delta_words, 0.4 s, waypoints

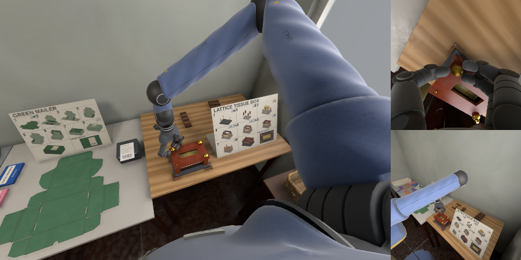R -126 658 441, 0 100 -1, 57 0 82, 24, tips 0 -24 159, 15 22 160, -15 22 160. Base. Head -19 48. Camera 1588, 0 75 67, 100 0 0

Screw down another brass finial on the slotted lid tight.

R right 4 ccw 38 close 1t500500500i500500500m500499500 B500500500
